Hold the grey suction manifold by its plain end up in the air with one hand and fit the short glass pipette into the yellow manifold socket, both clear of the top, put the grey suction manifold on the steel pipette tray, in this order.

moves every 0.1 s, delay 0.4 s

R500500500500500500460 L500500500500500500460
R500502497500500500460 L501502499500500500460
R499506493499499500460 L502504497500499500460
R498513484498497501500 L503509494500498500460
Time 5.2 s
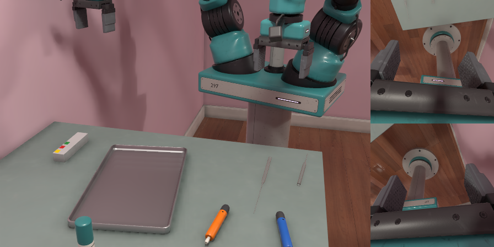C524 R439557533500600499417500556094 L556570469500600501417500556094

R496520475497495501500 L505514490500497500460
R496527467497494501500 L509521486500496500465
R495532462496493502500 L511526482500495500500
R495535458495492502500 L512530480500495500500
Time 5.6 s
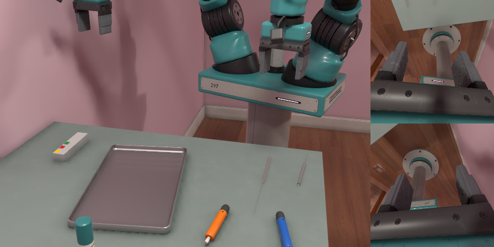C524 R438560530499600498416501554061 L557572468500600501416500555062

R494534457495492502500 L513531479499494500500
R494534457495492502500 L513531479499494500500
R494534459495493502500 L512529480499495500500
R494534459495493503500 L511528481500495500500
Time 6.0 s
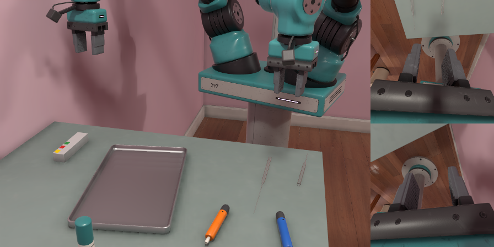C524 R436573514498600492411502545048 L561583461500600501413500549027

R494532460495493503500 L509526486500496501500
R495532465496494502500 L506526490499497501500
R496531474497495502500 L504526494
R498531484 L501525497
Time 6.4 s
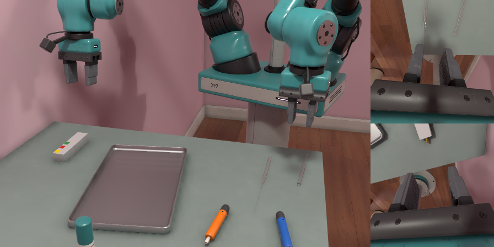C524 R434588495496599485406501534048 L567597452501600501409500541027

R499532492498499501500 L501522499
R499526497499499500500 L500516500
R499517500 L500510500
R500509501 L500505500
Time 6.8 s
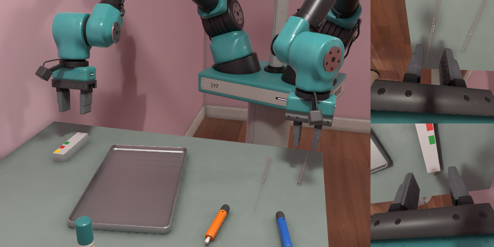C524 R432602483495598481404500528048 L568608449500600500408500539027

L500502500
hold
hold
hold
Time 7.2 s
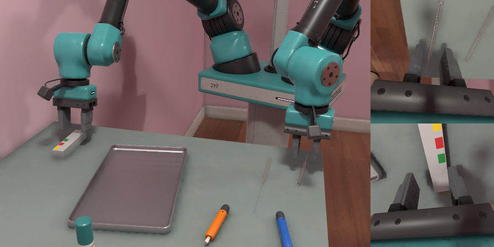C524 R432610483495598480404500527048 L569613449500600500408500538027

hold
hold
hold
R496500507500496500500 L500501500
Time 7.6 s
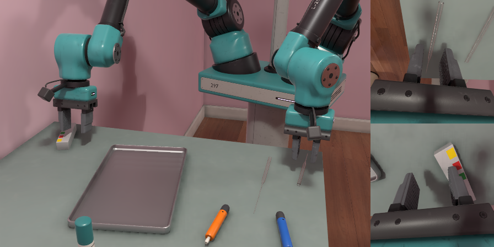C524 R432610483495598480404500527048 L569613449500600500408500538027

R490500516500491500500 L500502500
R484500527500486500500 L500504500
R480500534500483500500 L500507500
R480500535500482500500 L500509501
R483502529500484500500 L501510501
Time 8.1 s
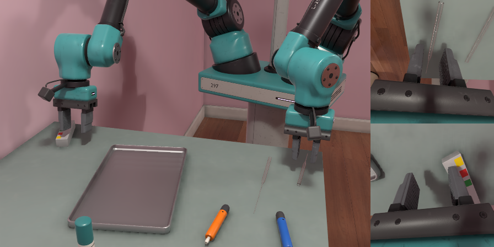C524 R430610485495598480403500523048 L569613449500600500408500539027

R488507519500490500500 L501511500
R495512508500496500500 L500511500
R499516502 L500509501
R500517500 L500507501
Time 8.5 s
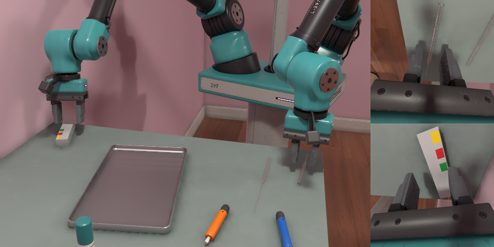C524 R423610497500598479400500501048 L568616449500600500408500539027

R501514500 L500505500
R500508500 L500503500
hold
hold
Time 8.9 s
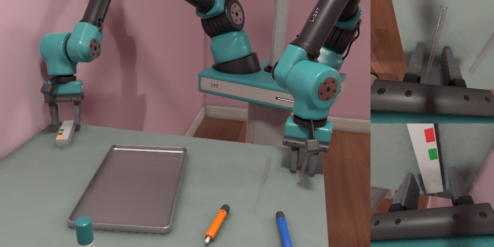C524 R420616502502598479400500491048 L569621449500600500408500539027

hold
R500500500500500500460 L500500500500500500472
R500500500500500500460
R500500500500500500460
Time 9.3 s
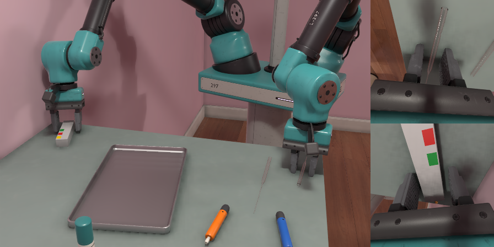C524 R420619502501598479400500491048 L569622449500600500408500539027

R500500500500500500465
hold
hold
hold
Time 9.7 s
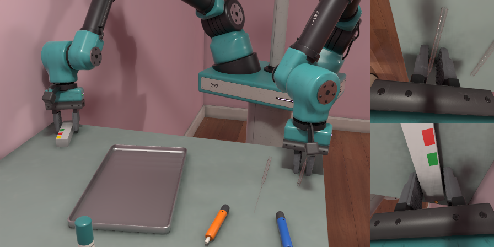C524 R420619502501598479400500491031 L569622449500600500408500539010

hold
R500494500 L500494500
R500487500 L500487500
R502478499500499500500 L499478500500501500500
R505472498499496499500 L498472501500503500500
R513473495498490499500 L495473502500510500500
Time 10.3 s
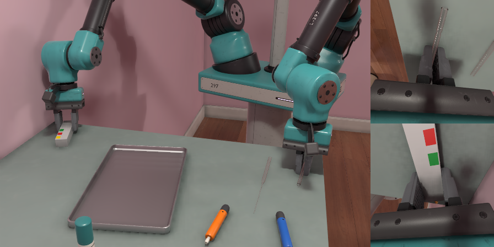C524 R420619502501598479400500491030 L569622449500600500408500539005

R522481491496483499500 L490479503500518500500
R534489486495475498500 L484483505499528501500
R543492482494469497500 L480485506498535502500
R548492480493465496500 L477485507497539502500
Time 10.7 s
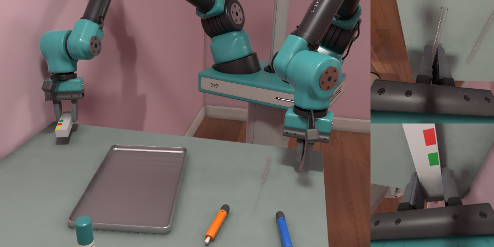C524 R422609502503598478401500487030 L568612450499600499409500542005

R549492481493464495500 L477485507497540501500
R550492481494463494500 L477485507497540501500
R551492481495463493500 L477485507496541501500
R551492482496463492500 L477485508496541501500
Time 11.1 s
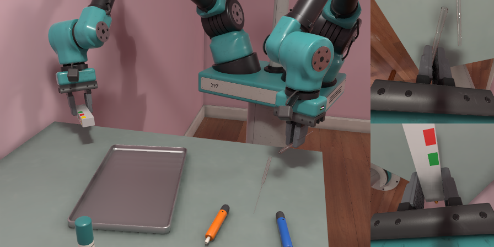C524 R438604495515595474415500448030 L561604452497600498438499578005

R551492483497463492500 L477484508495541501500
R549492483498463492500 L477485507495540500500
R549492483500463491500 L477485507495540500500
R548493484501464491500 L478486507495538500500
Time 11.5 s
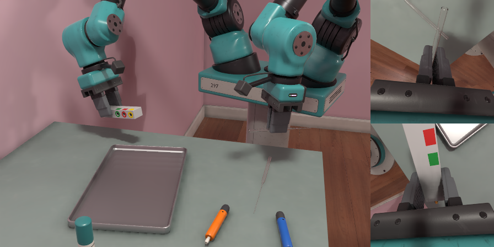C524 R460600487537591481456499410030 L550597455493600496495504600005

R547492485502465492500 L481487507495534500500
R541493487502468493500 L482491509496526500500
R535495488502473494500 L485494511497517500500
R523497492502482496500 L487497513498509500500
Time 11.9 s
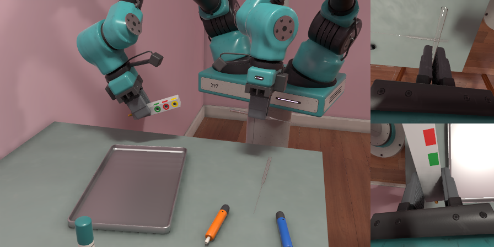C524 R482597479552585506511500401030 L540591458489599494554511584005

R514498495502489498500 L490499512
R505499499 L493499509
L496500506
R500500500 L498500503
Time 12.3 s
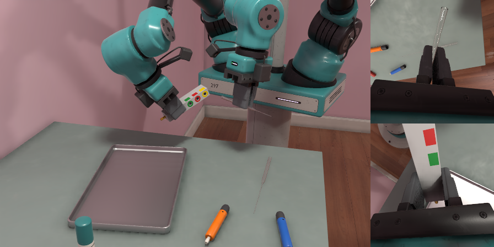C524 R499594474551580531553499415030 L533587463487599492579515560005

hold
hold
L498499500500501500500
L496499500
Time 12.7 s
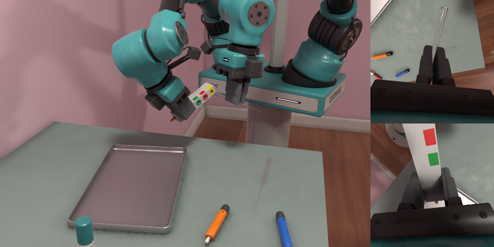C524 R501594473550579536559500419030 L530587466487599492579515559005

R500499500 L497500501501501500500
L498500502
L498500502
L498500502
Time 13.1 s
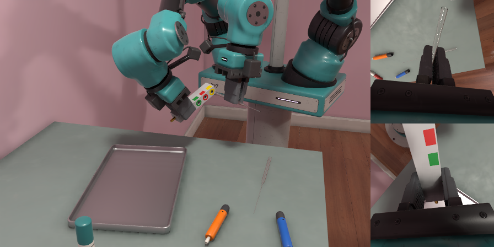C524 R501594473550579535559500419030 L529586466487599492580515558005

hold
hold
hold
L500500501
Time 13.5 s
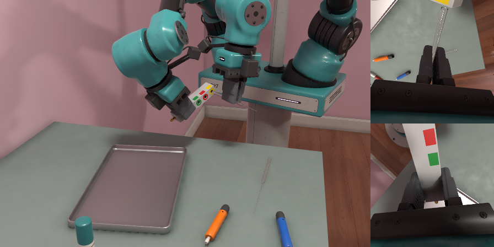C524 R501594473550579535558500419030 L528586467487599493580515558005

L500500502
R500500500 L499499502
L498499502
L498500502
R500500500500500500500 L499500502
hold
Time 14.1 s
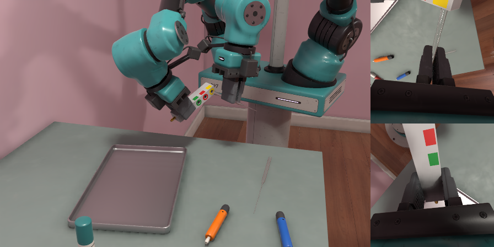C524 R501594473550579535558500419030 L528586468487599493580515558005

L500500501
hold
L500500500
L500500500500500500500
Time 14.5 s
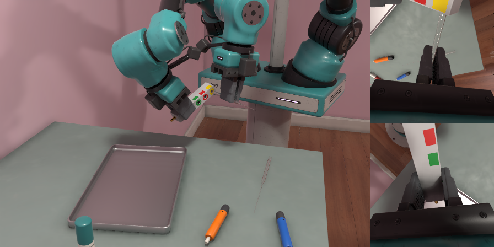C524 R501594473550579536559499419030 L528586468487599493580515558005

L499500501
L498500503
L497500505
L496500506
L495500507500499500500
L495500507
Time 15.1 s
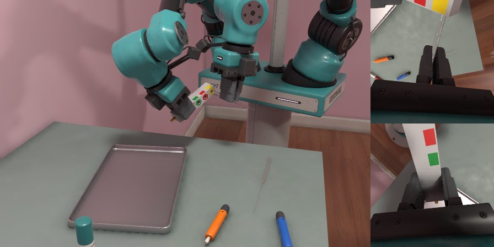C524 R501594473550579536559500419030 L527586469487599493580515558005

L496500506501499501500
L496501506501499501500
L496501506
L496500505
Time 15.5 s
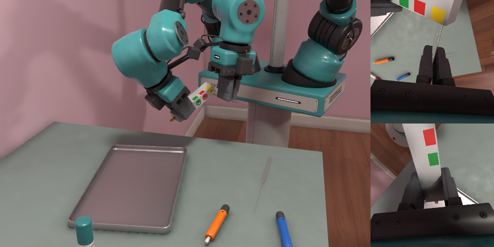C524 R501594473549579536559499419030 L526586471487599492580515558005

hold
hold
hold
L499500501
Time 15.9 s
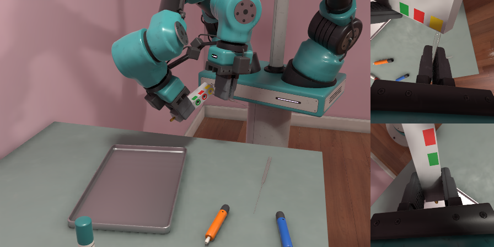C524 R501594474549579536560499420030 L525586473487599492579515560005

L500500500
L501500499500502500500
L501500497
L502500497
L502499498500501500500
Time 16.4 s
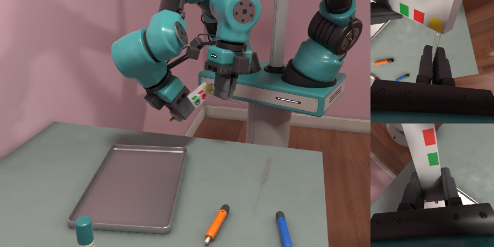C524 R501594474549579536560499420030 L525586473487599492579515560005

hold
L501500499
hold
hold
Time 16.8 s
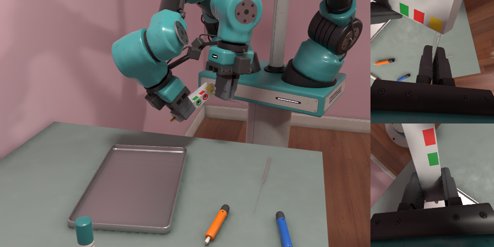C524 R501594473550579535558500419030 L525586472487599493580515558005

L500500500500500500516
hold
R500500500
hold
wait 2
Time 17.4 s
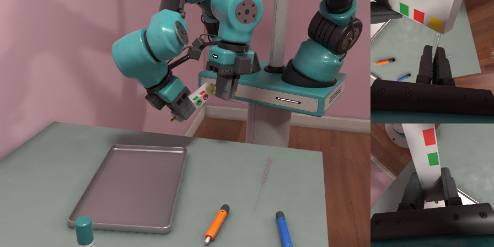C524 R501594473550579535558500419030 L525586472487599493580515558013

L501493500
L503484501
R499500499 L506475500
R496501497499502501500 L510471497
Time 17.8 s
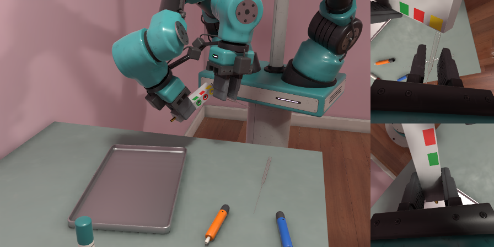C524 R502594473550579536559500419030 L525586472487599493580515558021

R490504492497507504500 L518474491
R482507487496512507500 L526479484
R473511481495517510500 L533483479
R465514475493522514500 L536483477
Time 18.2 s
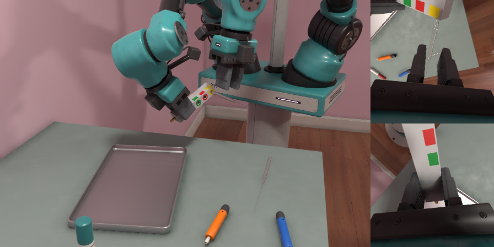C524 R501594473550579535558499419030 L527578472487599493580515558021

R461515473494523516500 L530486480
R461514474495523516500 L521489485
R464514477496522515500 L512494491
R471513481498518513500 L505498497
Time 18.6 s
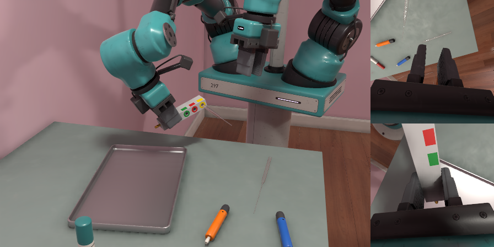C524 R491598466545587519540500408030 L540569464486599493580515558021

R480515487499512509500
R489519492499507505500
R495517497
R499513499
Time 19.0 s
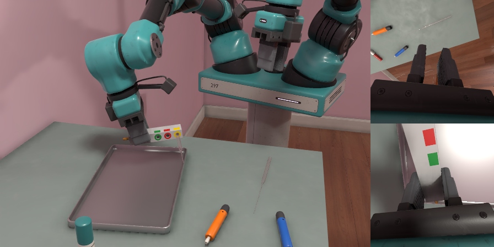C524 R474605455525597501504500400030 L548565459486599493580515558021

R499506500
R500502500
hold
hold
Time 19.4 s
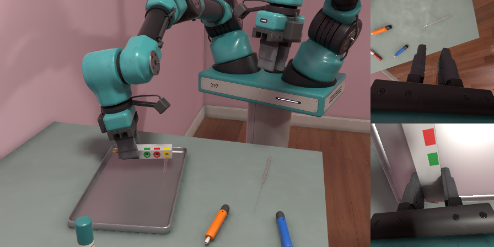C524 R471611453521598499498499400030 L548565459487599493580515558021

hold
R500501500
R500503500
R500506500
R500508500
R500509500
